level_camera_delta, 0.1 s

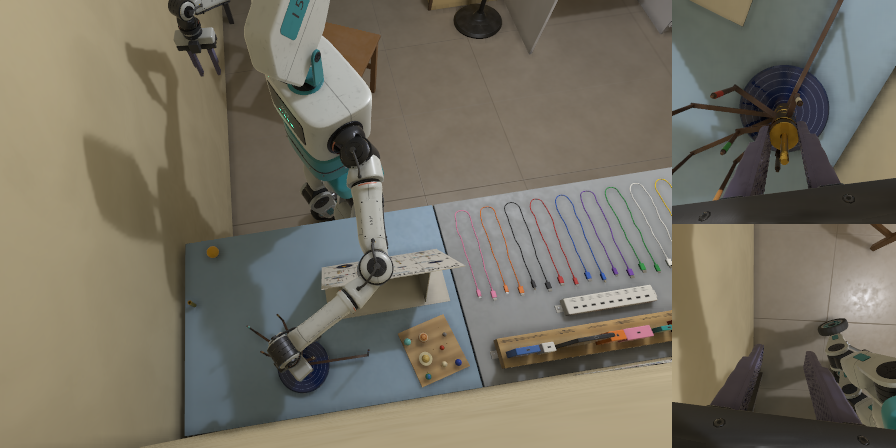R -517 1094 1108, 0 100 0, 100 0 5, 52. L -178 1260 114, 0 100 0, 67 0 -74, 33. Base. Camera 1395, -5 91 41, 100 5 0

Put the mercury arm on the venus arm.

R500500500 L500504500499500500519 B500500500
